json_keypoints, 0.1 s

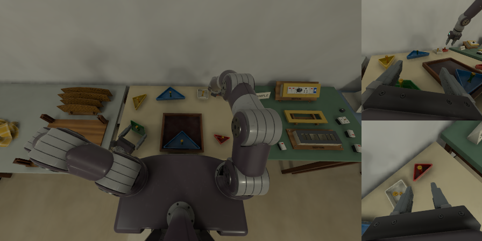R 625 -234 113, 48 -28 -83, -50 -86 0, 46. L 315 255 126, 87 -48 -7, -49 -87 -10, 94. Base. Camera 7 3 832, 48 1 -88, 2 -100 0
{"right": {"points": [567.8, -199.7, 212.5, 642.0, -205.0, 112.7, 608.7, -262.1, 112.9]}, "left": {"points": [210.0, 312.7, 134.1, 286.8, 205.3, 120.1, 342.5, 304.1, 131.0]}, "base": [0.0, 0.0, 0.000]}

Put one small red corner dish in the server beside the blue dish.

{"right": {"points": [608.7, -227.2, 205.1, 684.6, -233.4, 106.7, 651.3, -290.5, 106.8]}, "left": {"points": [210.0, 312.5, 134.1, 286.8, 205.0, 120.0, 342.6, 303.8, 131.2]}, "base": [0.0, 0.1, 0.000]}
